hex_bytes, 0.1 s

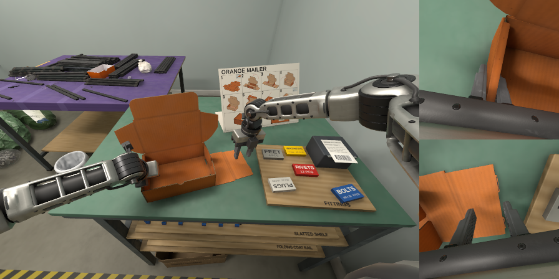R 133 486 441, -8 100 -2, 95 8 29, 45. L -233 500 351, -15 86 49, 96 1 28, 9. Base. Head -15 43. Camera 526, 0 67 74, 100 0 0

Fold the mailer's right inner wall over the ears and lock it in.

8037FE874800800800967800800800800800800FEF800800800800800
